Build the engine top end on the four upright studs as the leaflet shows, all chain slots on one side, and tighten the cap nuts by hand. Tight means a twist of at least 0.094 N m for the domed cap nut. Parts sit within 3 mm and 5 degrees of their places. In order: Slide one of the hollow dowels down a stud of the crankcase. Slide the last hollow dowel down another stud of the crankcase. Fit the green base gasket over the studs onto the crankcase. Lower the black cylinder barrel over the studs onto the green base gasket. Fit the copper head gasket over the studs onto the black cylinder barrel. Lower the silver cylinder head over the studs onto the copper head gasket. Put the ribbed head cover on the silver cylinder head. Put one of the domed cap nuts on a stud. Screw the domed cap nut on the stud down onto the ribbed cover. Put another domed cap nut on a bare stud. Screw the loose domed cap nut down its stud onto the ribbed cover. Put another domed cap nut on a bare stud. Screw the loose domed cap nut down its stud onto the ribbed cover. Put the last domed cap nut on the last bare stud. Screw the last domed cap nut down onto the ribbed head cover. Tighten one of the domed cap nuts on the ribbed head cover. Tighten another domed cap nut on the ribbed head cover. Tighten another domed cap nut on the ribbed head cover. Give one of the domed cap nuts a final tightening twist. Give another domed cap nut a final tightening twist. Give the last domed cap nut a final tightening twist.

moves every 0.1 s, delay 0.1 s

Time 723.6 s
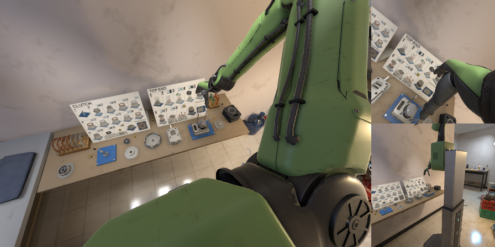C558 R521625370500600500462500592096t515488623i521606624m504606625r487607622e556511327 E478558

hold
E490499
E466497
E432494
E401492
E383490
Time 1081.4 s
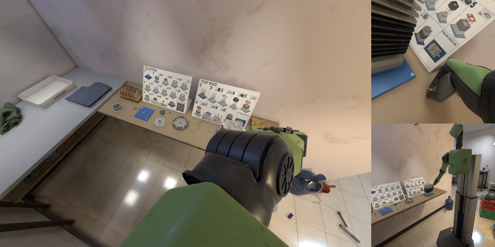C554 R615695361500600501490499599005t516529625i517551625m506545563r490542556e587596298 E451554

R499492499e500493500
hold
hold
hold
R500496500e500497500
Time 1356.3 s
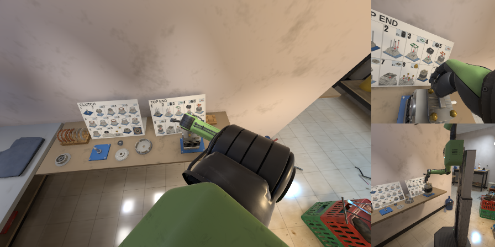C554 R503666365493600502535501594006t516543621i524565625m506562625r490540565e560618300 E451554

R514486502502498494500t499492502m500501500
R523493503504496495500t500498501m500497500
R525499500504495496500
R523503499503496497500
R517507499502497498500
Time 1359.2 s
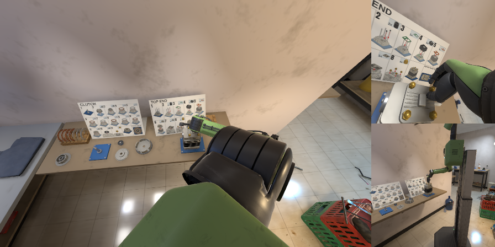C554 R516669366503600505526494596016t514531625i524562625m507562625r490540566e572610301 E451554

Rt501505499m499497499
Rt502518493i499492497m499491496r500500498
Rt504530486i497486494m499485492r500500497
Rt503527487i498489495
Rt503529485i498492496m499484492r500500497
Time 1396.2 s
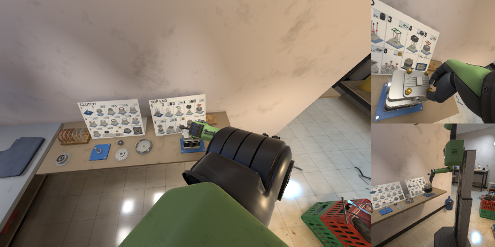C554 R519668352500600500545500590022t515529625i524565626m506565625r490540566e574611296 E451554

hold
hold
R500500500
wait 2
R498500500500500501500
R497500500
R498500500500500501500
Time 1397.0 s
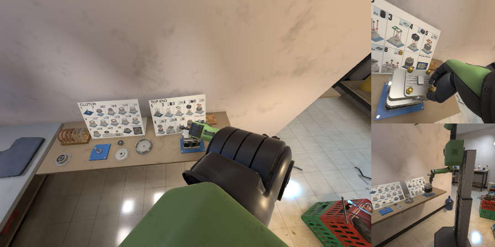C554 R519669352499600499544501590022t515529625i524565626m506565625r490540566e574611295 E451554

hold
R500500499
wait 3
Rt500506500i500494500m500495500
hold
Rt500506500i500494500m500495500
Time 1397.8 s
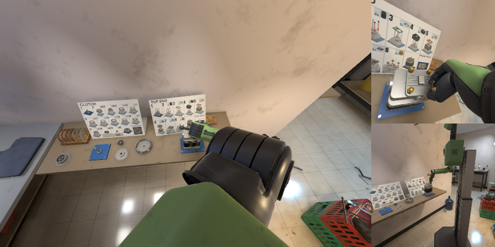C554 R518669352499600499544501590014t515533625i524561626m506562626r490540566e574611295 E451554

hold
Rt501512496i499494498m499495498r500500499
Rt502524490i498489496m499490495r500500497
Rt503527488i498488495m499488494
R500500501t503526488m500488494r500500497
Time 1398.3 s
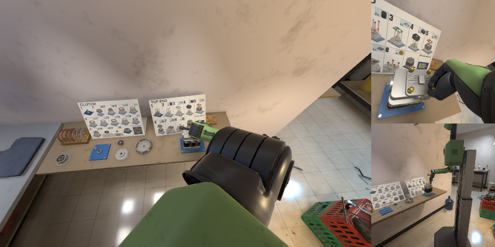C554 R519669352499600499544501590004t516537624i523553624m506558625r490540563e574611295 E451554

Rt503526488r500500497
Ri498492496
Rt502524489i498493497r500500497
Rt502523490i498494497m499489495r500501497
Rt501521491i499495498m499490495
Rt501520491r500501498
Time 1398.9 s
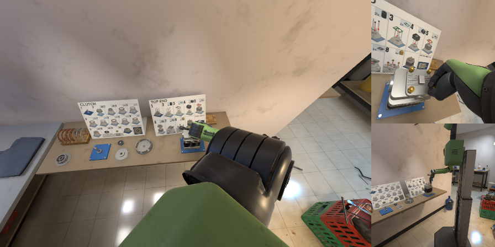C554 R519670352499600499544501590004t516537624i523553624m507558625r490541559e574612295 E451554

Ri499495498r500501498
hold
Rt502523490i499494497r500501499
Ri501510500
Ri500510500
Ri499511500
Rt501522491i500510499m498489495
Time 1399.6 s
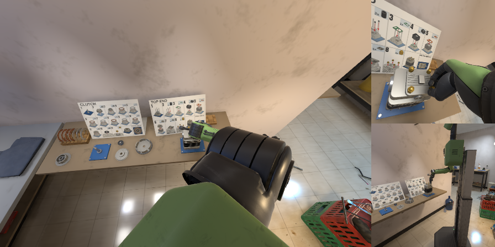C554 R519670352499600499544501590008t516537623i523562624m507559625r490542556e574612295 E451554

Ri502509500
Ri502505500
Rm500490495
hold
hold
hold
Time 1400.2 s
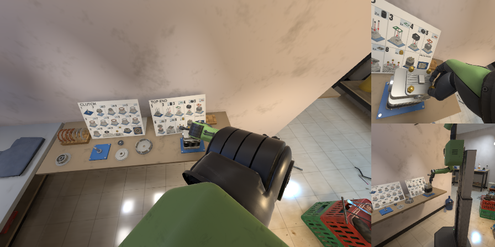C554 R519670352499600499544501590012t516538624i525570623m505558624r490542556e574612295 E451554

R500500503500506501500
R500500503500511502500
R500499502501513502500
R500499502500512502500
R500500502500508501500
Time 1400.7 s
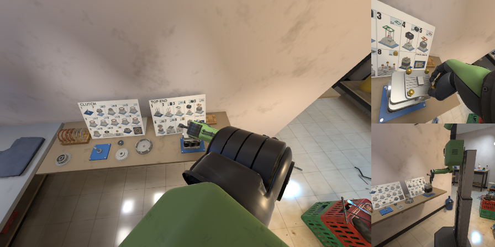C554 R519669352496600500558502581012t515537624i525570623m506557624r490542556e571614295 E451554

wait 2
Rt501516494m500493497
Rt500506498m500498499
Rt500499500i500501500m500501500
Rt500498500i500502500m500503500
Rt500498499i500504500m500504500
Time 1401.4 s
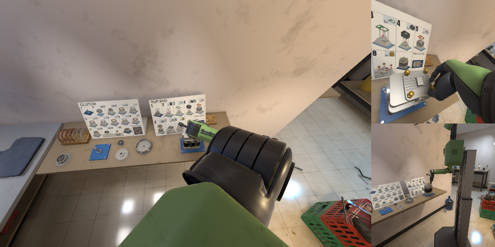C554 R519670352496600500561502580015t515535624i525571623m505557624r490542556e570615295 E451554

Rt500499499i500502500m500504500
Ri500499500m500502500
Rt501500500i500496500
Ri500494500
Ri500494500
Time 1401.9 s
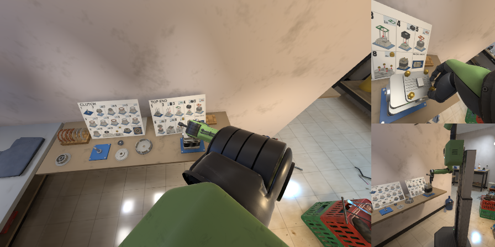C554 R519669352496600500560502580019t515533623i525571623m505561624r490542556e570615295 E451554

Ri500493499
hold
hold
R499494500500500499500t500497501i499502503m501503501r500498510
R499489501501500498500
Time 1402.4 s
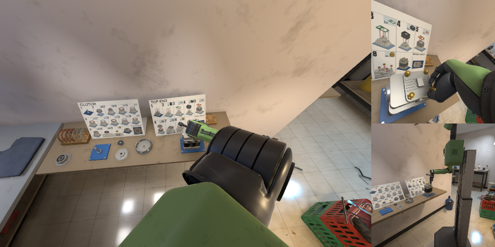C554 R519669352496600500560502580015t515533624i525563622m506561624r490542557e570614295 E451554

R499484504501500497500i499501502
R499483508502501497500i500498500
R498487515501504497500i500498500
R497494521501505497500
R497500524500506498500
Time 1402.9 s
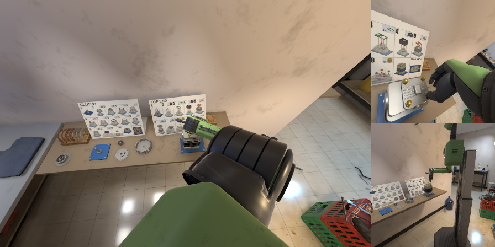C554 R518662357501600502563498577020t515530625i524564625m506564625r490540566e566615301 E451554

R498504522500505499500
R499507516500504500500
R500508510
R501505505500501501500
hold
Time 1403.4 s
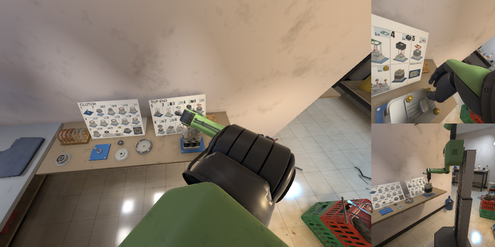C554 R517665366502600501568498573020t515530625i524564625m506564625r490540566e560616304 E451554

R500500500500500500500
hold
hold
R500502500
R500505501
R501506501
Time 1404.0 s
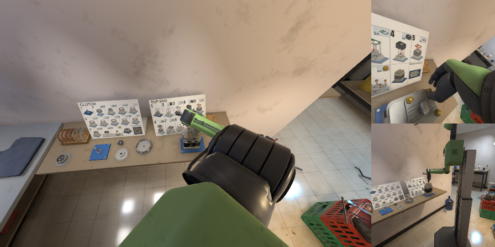C554 R517666366502600501568498573020t515530625i524564625m506564625r490540566e560617304 E451554

R500506501500500501500
R500506501
R500506501499500500500
R500504500
hold
